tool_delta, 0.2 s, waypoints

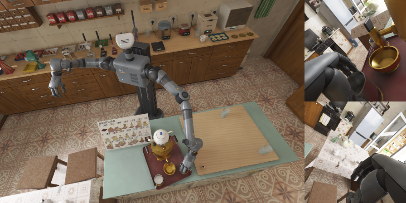R -746 753 682, -4 98 -18, -20 -18 -96, 28, tips 17 25 123, 26 69 125, 6 69 124, -13 40 67. L 153 1158 241, -11 98 -18, 47 21 86, 60, tips 16 -8 124, 27 -84 125, 6 -84 124, -14 -43 56. Base. Camera 1238, -6 80 60, 100 8 0

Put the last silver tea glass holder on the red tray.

R500500500500500500499t500500500i500499500m500500500r500500499 L498501505500500500485t501481498i499510499m500509498r500500500 B500500500
